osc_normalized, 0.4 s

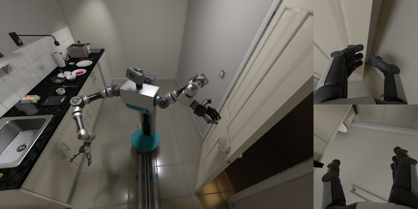R 711 -281 805, 77 -2 -64, -30 87 -39, 126, tips 0 -76 145, 23 74 146, 0 74 146, -23 74 147. L 312 661 1340, 15 92 -37, 99 -16 0, 13, tips 0 17 145, 23 -14 146, 0 -14 146, -23 -14 146. Base. Camera 892 468 1910, -69 -24 -68, -34 94 3

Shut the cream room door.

[0.000, 0.000, 0.000, 0.000, 0.000, 0.000, -1.00, 0.000, 0.000, 0.000, 0.000, 0.000, 0.000, 0.000, 0.000, 0.000, 0.000, 0.000, 0.000, 0.000, 0.000, 0.000, 0.000, 0.000, 0.000, 0.79, 0.000, 0.000, 0.000, 0.000, 0.000, 0.000, 0.000, 0.000, 0.000, 0.000, 0.000, 0.000, 0.221, 0.105, 0.307]
